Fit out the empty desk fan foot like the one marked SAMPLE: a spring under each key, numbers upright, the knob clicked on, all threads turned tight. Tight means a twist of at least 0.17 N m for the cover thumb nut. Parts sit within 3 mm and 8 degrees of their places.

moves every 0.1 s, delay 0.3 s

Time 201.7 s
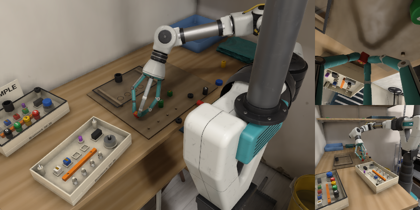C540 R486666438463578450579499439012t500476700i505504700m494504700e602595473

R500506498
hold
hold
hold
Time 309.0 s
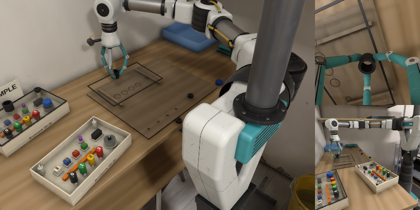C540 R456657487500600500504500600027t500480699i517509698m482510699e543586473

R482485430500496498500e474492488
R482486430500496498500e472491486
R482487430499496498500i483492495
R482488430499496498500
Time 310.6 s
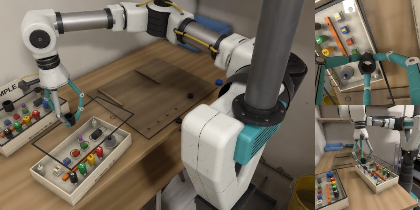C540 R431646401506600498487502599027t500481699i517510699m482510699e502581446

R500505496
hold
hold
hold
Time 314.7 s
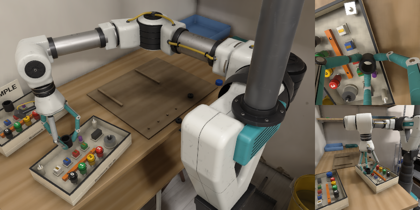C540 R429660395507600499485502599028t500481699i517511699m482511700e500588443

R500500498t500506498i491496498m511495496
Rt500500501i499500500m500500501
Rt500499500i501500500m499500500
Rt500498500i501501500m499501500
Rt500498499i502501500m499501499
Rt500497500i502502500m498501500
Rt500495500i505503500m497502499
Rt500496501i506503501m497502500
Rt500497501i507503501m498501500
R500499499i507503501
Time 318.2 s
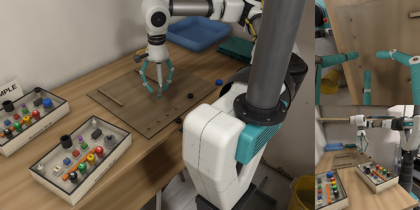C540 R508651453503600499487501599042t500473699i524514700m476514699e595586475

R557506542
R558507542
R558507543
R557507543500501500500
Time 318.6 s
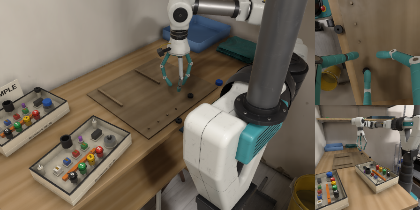C540 R527653467502600499487501599042t500473699i524514700m476514699e616587468

R557508543
R557509542
R557510542501500501500
R554511539
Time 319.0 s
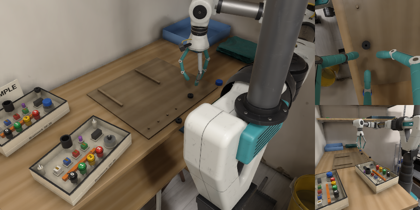C540 R545656481501600499488501599042t500473699i524514700m476514699e632588458

R549511536
R540512529
R529515521
R518514512
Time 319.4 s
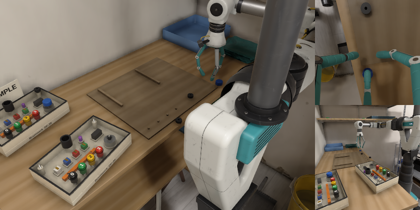C540 R563659494500600499488501599042t500473699i524514700m476514699e642588450

R510509505
hold
hold
R499499498500501500500
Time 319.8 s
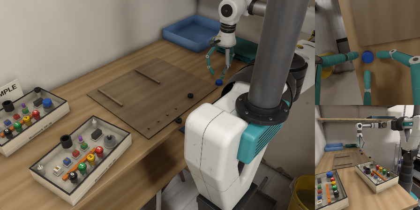C540 R573664501500600500488500599042t500473699i524514700m476514699e644588447

hold
hold
R500498499
R500499499
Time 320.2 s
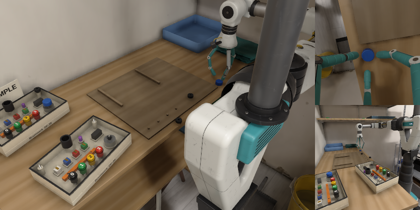C540 R573665501500600500489500599042t500473699i524514700m476514699e644588447

R500504499
R499510498
R499516498
R500520498e500504501
R500519498e500504501
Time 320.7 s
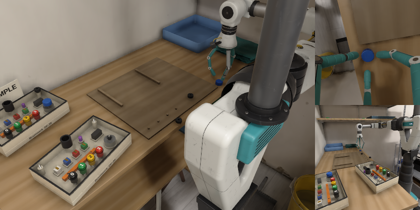C540 R573666501500600500489500599042t500473699i524514700m476514699e644588447

R500515498e500503501
R500508499e500501501
Re501500500
hold
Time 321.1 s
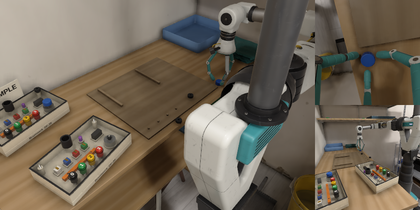C540 R573672501500600500489500599042t500473699i524514700m476514699e644589447

hold
hold
R500499498t500503500i497499500m502499500
Rt500505500i495497500m504498500
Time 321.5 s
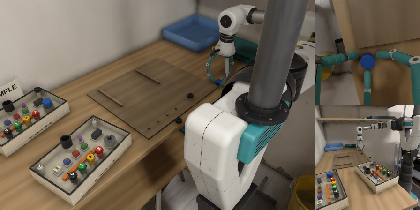C540 R573674501500600500489500599042t500473699i524514700m476514699e644589448

Ri495497500m504498500
Rt500505500i495497500m504498500
Rt500505500i495497500m504497500
Rt500505500i495497500m504497500
Rt500502499i496498498m503498499
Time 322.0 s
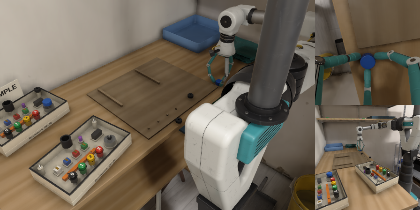C540 R573674501500600500489500599031t500478699i519511700m481511699e644589448

Rt500505498i491495497m508496497
R499497499t500508497i489493495m511494496
R495491499i489494496
R488484499
R472482498
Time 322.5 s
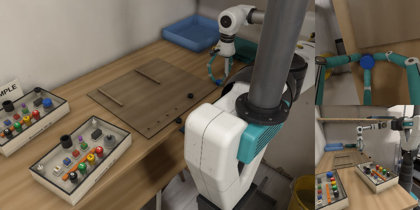C540 R573674501500600500489500599028t500480699i517510700m482510699e644589448

R455484496
R441486490500499500500
R433487485
R431486478
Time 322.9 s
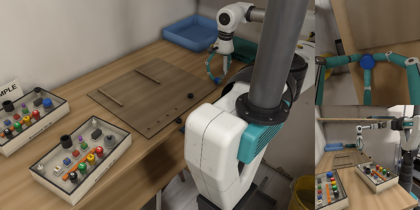C540 R569670501500600500489500599027t500481699i516509699m482510699e640589451

R431486472e457499529
R432486467
R434486462
R437486458
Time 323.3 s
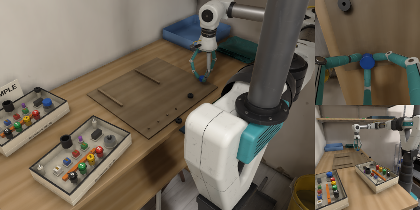C540 R548666497500600500488500599027t500481699i516509699m482510699e627590462

R440487455500499501500
R442487452e451496518
R444487450
R446487448
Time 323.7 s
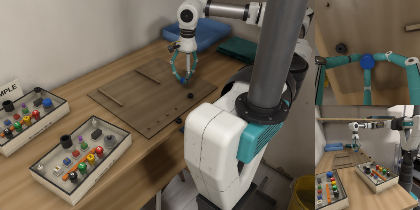C540 R526662486501600500488500599027t500481699i516509699m482510699e611589470

R447487446
R449488444
R450489442
R452489441
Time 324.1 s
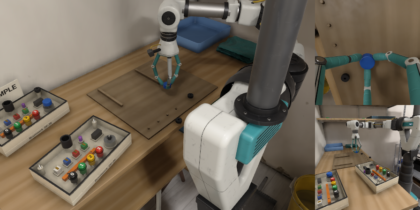C540 R508658471500600500487500599027t500481699i516509699m482510699e594587475

R454490439500499500500e437495500
R456491438e438492497
R457492437
R459493436
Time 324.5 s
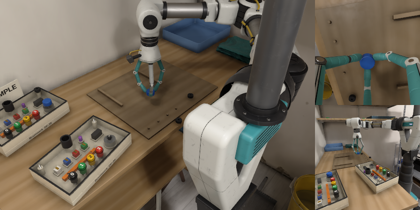C540 R492655454500600500487500599027t500481699i516509699m482510699e574586478

R460493435
R462495434
R465497433
R471500436
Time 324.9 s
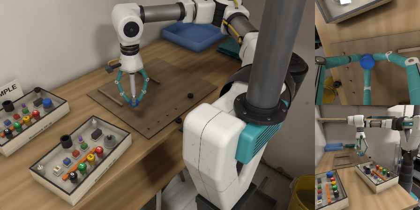C540 R477653434500600500487500599027t500481699i516509699m482510699e552584475

R477503442
R485507455
R491511468
R496510481
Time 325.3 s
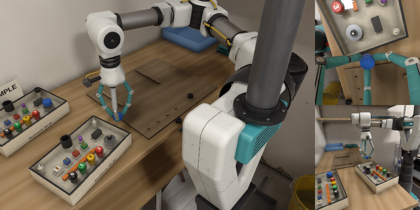C540 R466652414500600500487500599027t500481699i516509699m482510699e533584468

hold
hold
hold
hold
